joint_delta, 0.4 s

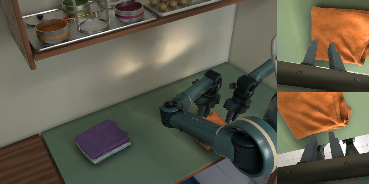R joints 98 31 -110 121 -99 66 -81, 370 -61 122, 12 12 -99, -10 -99 -13, 26. L joints 80 14 -87 89 -105 96 66, 463 28 122, 5 12 -99, -14 -98 -13, 25. Torso joints 408. Base. Camera -351 802 1075, 71 -38 -59, -50 -86 -4

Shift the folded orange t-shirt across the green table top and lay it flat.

R494539512516505498625503 L503561494606485470395503 T502 B500500500
